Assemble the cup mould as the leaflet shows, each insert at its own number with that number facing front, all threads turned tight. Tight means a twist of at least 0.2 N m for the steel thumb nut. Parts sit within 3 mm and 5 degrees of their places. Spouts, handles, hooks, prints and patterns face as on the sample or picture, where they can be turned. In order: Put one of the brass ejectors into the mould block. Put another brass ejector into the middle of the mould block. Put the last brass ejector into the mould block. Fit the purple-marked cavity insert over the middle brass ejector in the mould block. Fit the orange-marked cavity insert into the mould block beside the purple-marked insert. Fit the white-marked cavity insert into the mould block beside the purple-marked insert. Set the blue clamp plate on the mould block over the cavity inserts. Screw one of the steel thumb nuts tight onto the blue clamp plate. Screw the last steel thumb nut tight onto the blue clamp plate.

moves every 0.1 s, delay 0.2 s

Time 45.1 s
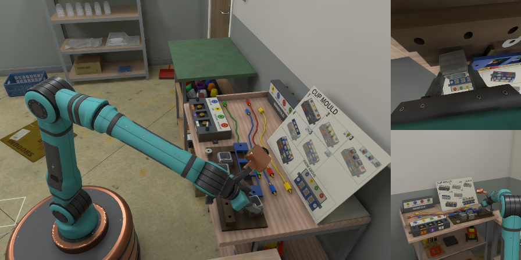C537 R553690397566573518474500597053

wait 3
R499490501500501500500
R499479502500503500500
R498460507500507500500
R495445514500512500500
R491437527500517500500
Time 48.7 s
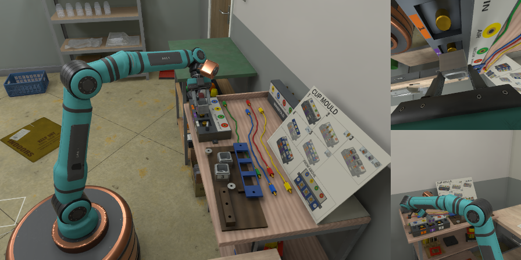C537 R511676527514572432598499520053

R499501500
hold
hold
hold
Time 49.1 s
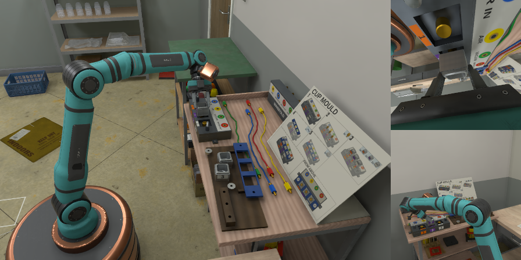C537 R510678527512572432599500517053

hold
R499498498
R499498497
hold
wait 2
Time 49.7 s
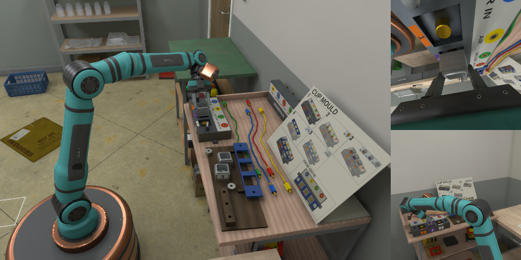C537 R511678527512572432599500517053

hold
R499499499
R499501500
R499503500
R499505500500501500500
R499506499
R499506499
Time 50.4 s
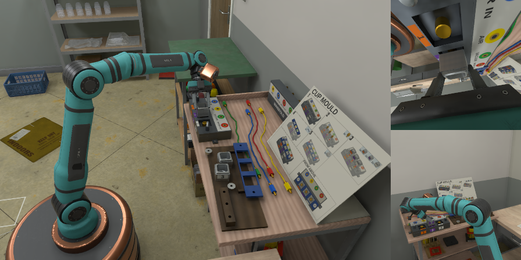C537 R511679527512572432599500517053

R499506499
R499505500
R499505500
R499505499
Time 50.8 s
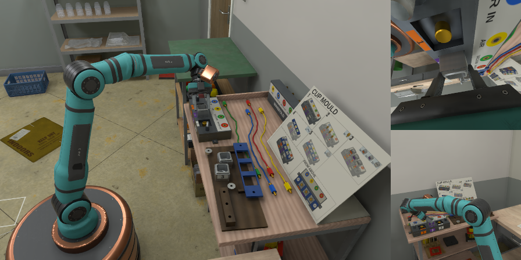C537 R511681527511572432599500516053

R499504499
R499502499
R499501499500500500510
R499499499500500500508
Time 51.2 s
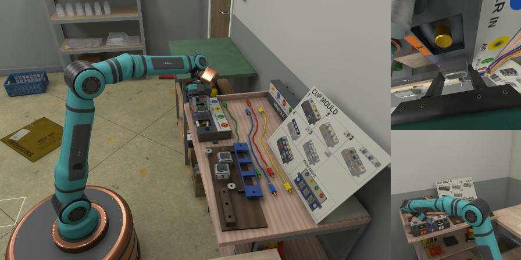C537 R511684527511572432599500516053

hold
hold
hold
hold
R499490499
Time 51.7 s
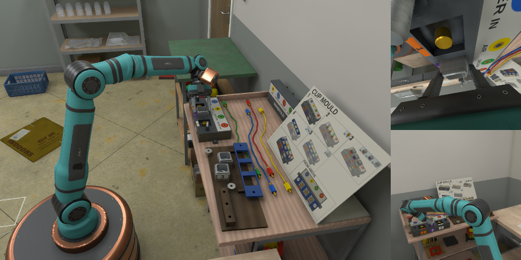C537 R511684527511572432599500516061

R500482497
R503473485
R507471470500501500511
R512476451
R516483437500502500500
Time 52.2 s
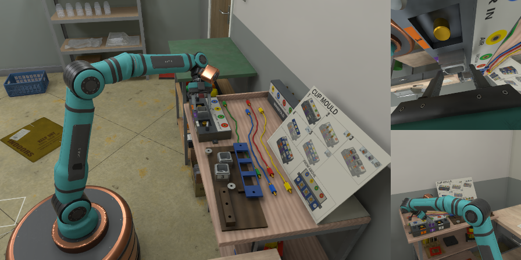C537 R511679526511572432599500516062

R519490429
R520494425501502500500
R521496424500502500500
R520497423500503499500
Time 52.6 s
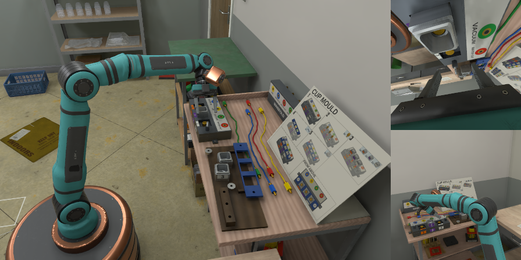C537 R516675508510573432599501515072

R520498422
R520499422500503499500
R520500422
R520503423500502500500
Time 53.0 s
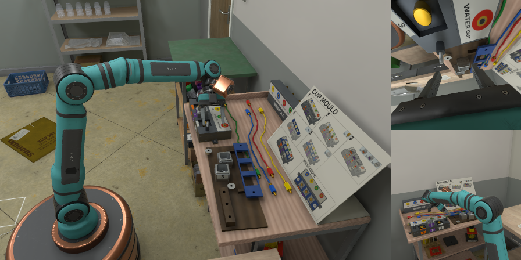C537 R523674485508573432599500512072

R520508427500502500500
R518512433500502500500
R514516448
R509517464500501499500
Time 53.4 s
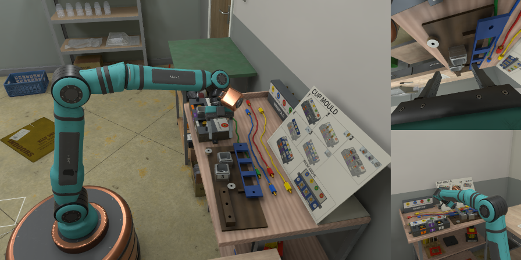C537 R529676463506573432600501510072

R504513480
R502507490
hold
R500500498500500500500
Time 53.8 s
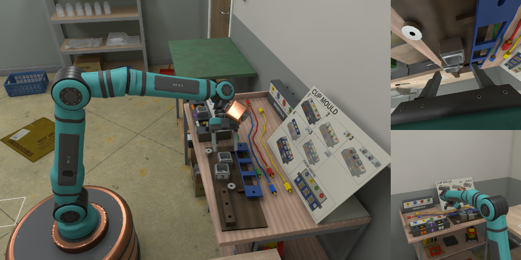C537 R532681452505573432600500508072

hold
hold
R499505499
R499511499
R498520499
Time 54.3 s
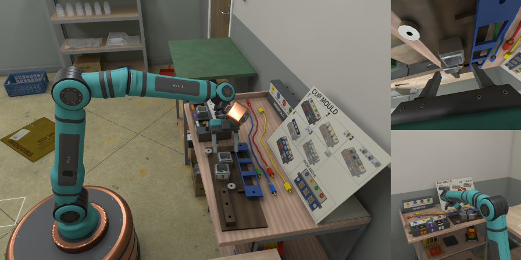C537 R532681452505573432600500508072

R498525499
R498525499
R498522499
R499515499
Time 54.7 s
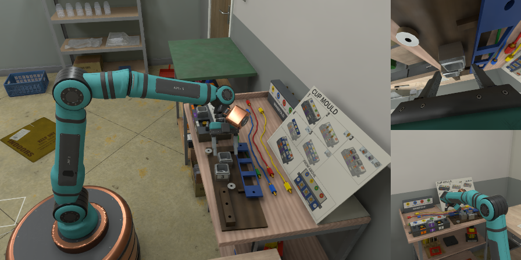C537 R532686451505573432600500508072

hold
hold
R499500500500500500460
R499499500500500500460
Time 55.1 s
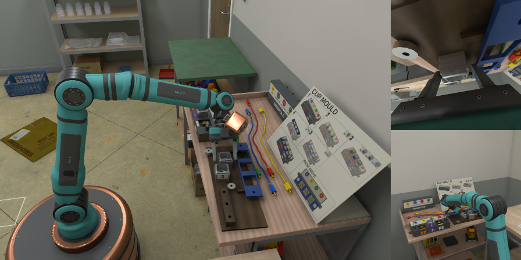C537 R532692451505573432600500508072

R499499500500500500460
hold
hold
R499498499
R499498499500500500460
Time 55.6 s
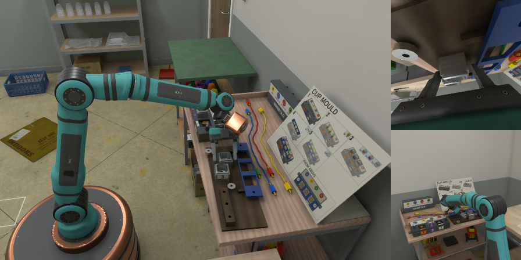C537 R532692452505573432600500508066

R499498499500500500490
R499498499500500500490
R499498499500500500490
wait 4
R499489500500498499500
R499478500500495499500
R498460503500488500500
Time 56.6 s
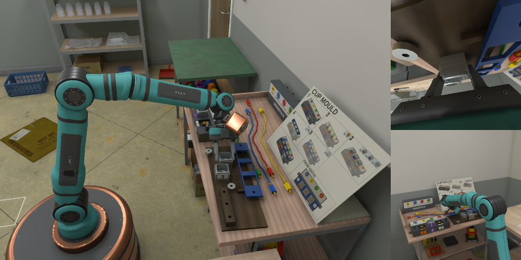C537 R532692451505573432600501508054

R497447506500480500500
R495441513500472500500
R493443519500467499500
R492451525500465499500
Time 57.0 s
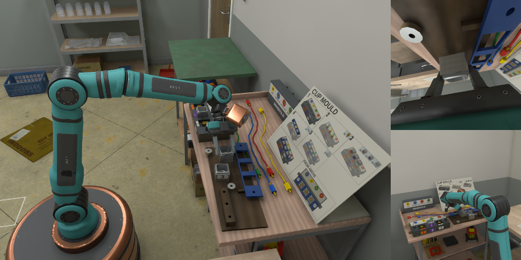C537 R532682452513573433598501521054

R491461529500464499500
R490472533500464500500
R489481537500463500500
R488489540501463500500
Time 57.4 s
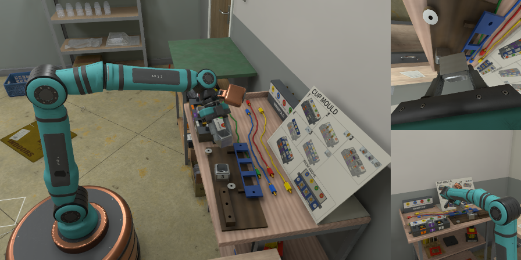C537 R530668460536573442585501553054

R488494542501463500500
R488497543501463499500
R488498544501463499500
R487499544501463499500
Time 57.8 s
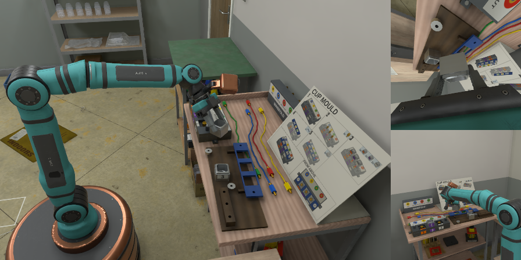C537 R527664471554573459559501581054

R487498544501463500500
R487499544501463500500
R487498544501463500500
R487499544501463500500
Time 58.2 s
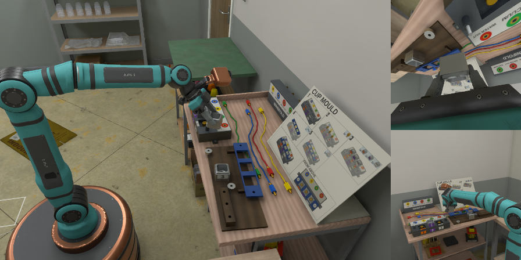C537 R524664484566573482525501597054

R488499544501463500500
R488498544501463499500
R488499544501463499500
R488499544501463500500
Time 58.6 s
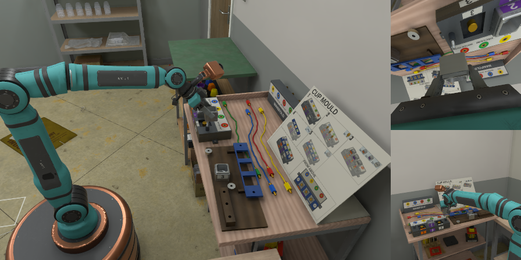C537 R520664497567574507488501599054

R488499544501463500500
R488499544501463500500
R488499544501463500500
R487498544501463500500
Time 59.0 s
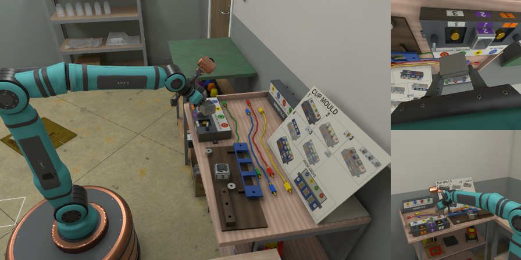C537 R517664510560574531452501588054

R488498544501463500500
R488498544501463501500
R488500544501463501500
R488501543502463501500
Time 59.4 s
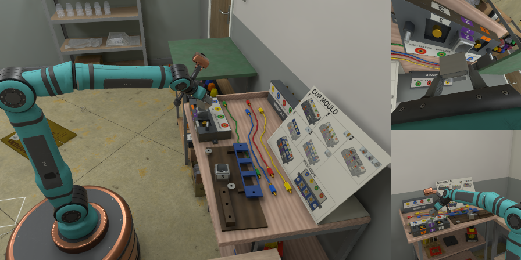C537 R513664523544574551424501564054

R488505542502463501500
R489509540502463501500
R489516537501463501500
R490525533501464501500
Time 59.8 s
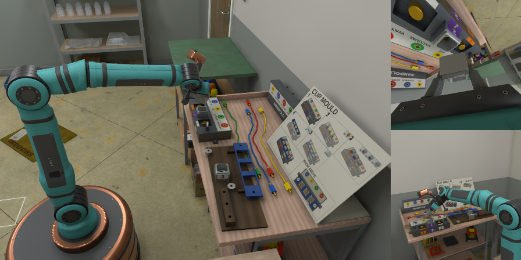C537 R510665536522574564405501532054

R492533527501466501500
R494536518501473501500
R496533510501481501500
R498522504500489500500
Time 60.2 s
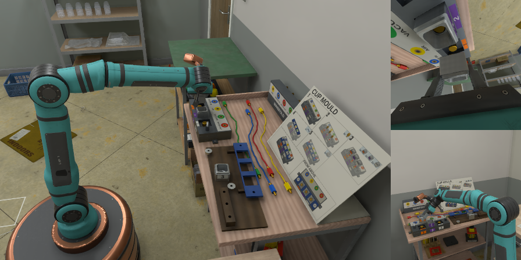C537 R508673546498574568400501496054

R498511501
hold
hold
hold
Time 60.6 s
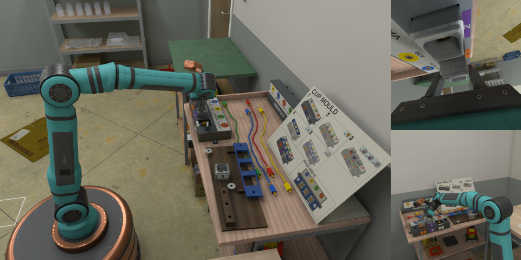C537 R507680548489573567401500484054

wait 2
R499500498
R499502498501499501500
R499504498
R499505499
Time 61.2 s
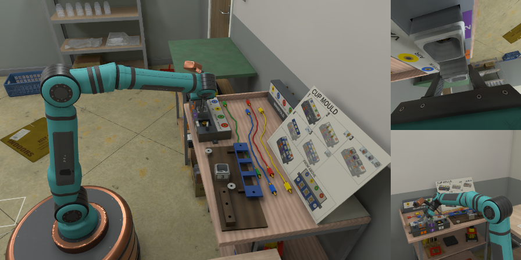C537 R507680548489574567401500483054

R499506499500500500500
R499506499
R499506499
R499505499
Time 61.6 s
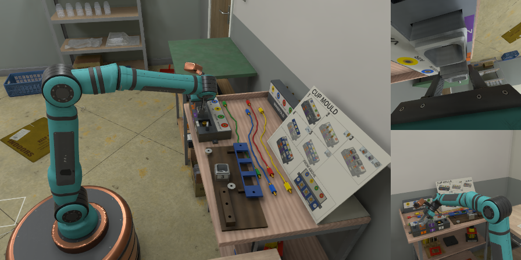C537 R507682548488573567402499483054

R499505499
R499505499
hold
R499502499500500500510
